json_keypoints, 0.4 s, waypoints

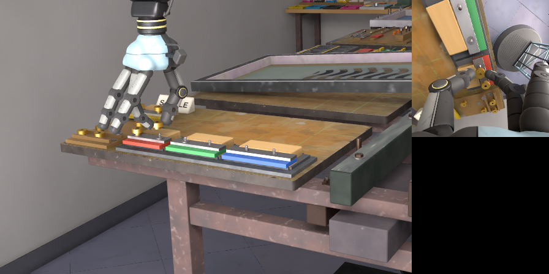R 503 94 74, -3 0 -100, -92 -39 3, 19, tips 0 -23 176, 30 116 165, 0 20 178, -30 108 169. Base. Camera 295 -1281 431, 21 94 -28, 97 -24 -6
{"arm": {"points": [506.6, 94.1, 193.7, 521.5, 101.5, 73.2, 485.1, 86.3, 74.2], "thumb": [0.0, -23.1, 175.9], "index": [30.3, 115.7, 164.8], "middle": [0.0, 19.7, 177.9], "ring": [-30.3, 108.1, 169.5]}, "base": [0.0, 0.0, 0.000]}

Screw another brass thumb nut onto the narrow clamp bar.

{"arm": {"points": [507.8, 89.5, 190.1, 516.1, 93.7, 69.8, 493.3, 84.2, 70.5], "thumb": [0.0, -19.5, 174.9], "index": [30.3, 116.1, 164.3], "middle": [0.0, 14.2, 176.1], "ring": [-30.3, 108.0, 169.6]}, "base": [0.1, 0.0, -0.001]}
